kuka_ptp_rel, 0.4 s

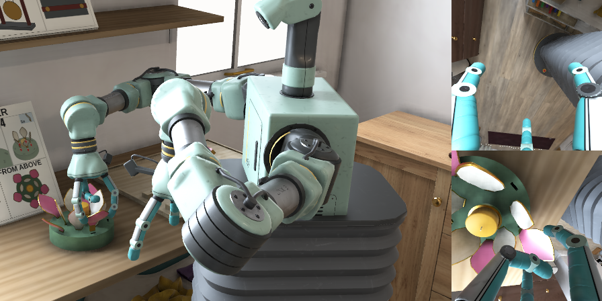R joints 76 53 -83 106 -115 99 81, 441 -234 97, -14 23 -96, -48 84 27, 57, tips 0 28 103, 35 21 150, -34 21 149. L joints 102 63 -68 144 -107 130 -52, 272 267 289, 0 0 -100, 0 -100 0, 142, tips 0 82 147, 71 -41 147, -71 -41 147. Torso joints 371. Base. Camera 346 1342 862, -13 -93 -35, -99 11 6

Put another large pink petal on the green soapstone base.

R: PTP_REL {A1 -0.24, A2 -0.62, A3 -0.54, A4 0.01, A5 -0.68, A6 0.42, A7 1.15}
R: GRIP(41.9)
